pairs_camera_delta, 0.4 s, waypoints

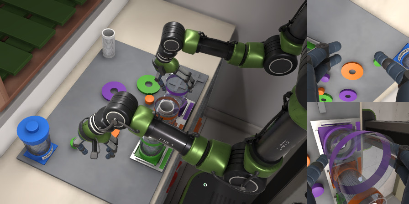R 88 -55 1282, 38 68 62, 85 0 -52, 93, tips 0 -57 145, 12 53 146, -12 53 146. L -170 149 1045, -8 59 80, -100 -6 -6, 54, tips 0 36 145, 12 -35 147, -12 -35 147. Base. Camera 1918, 9 -59 -80

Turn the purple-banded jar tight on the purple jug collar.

R: position x=+2 y=+2 z=+4 rotation rx=-3.9 ry=+25.4 rz=+33.5 grip=-15 thumb thumb_x=+0 thumb_y=+32 thumb_z=-2 index index_x=+0 index_y=-23 index_z=+0 middle middle_x=+0 middle_y=-22 middle_z=+0 | L: position x=+0 y=+0 z=+0 grip=+1 thumb thumb_x=+0 thumb_y=+0 thumb_z=+0 index index_x=+0 index_y=+0 index_z=+0 middle middle_x=+0 middle_y=+0 middle_z=+0 | base forward=+0 left=+0 turn_left=+0.0
